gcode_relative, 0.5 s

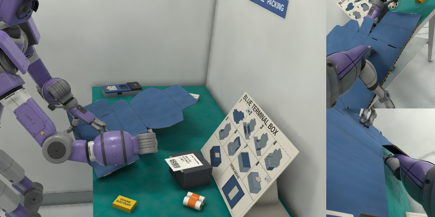R 576 -155 826, 37 30 -88, -11 95 28, 31, tips 54 101 81, 26 141 101, 4 153 103, -18 145 98. L 326 -28 836, 2 -1 -100, -94 35 -2, 96, tips 17 37 106, 21 -129 107, 3 -133 104, -13 -132 104. Base. Camera 337 -1369 1646, 20 87 -45, 98 -19 6

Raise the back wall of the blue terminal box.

T1 G91 G1 X-0.5 Y-0.6 Z-1.6 A0.3 B0.9 C0.0 S31.3
T2 G91 G1 X-2.5 Y-3.1 Z18.1 A-0.9 B-1.9 C0.0 S96.0
T2 M100 (thumb) -2.0 -1.4 0.5
T2 M100 (middle) 1.3 2.7 3.8
M100 (base) 0.6 -0.2 0.0
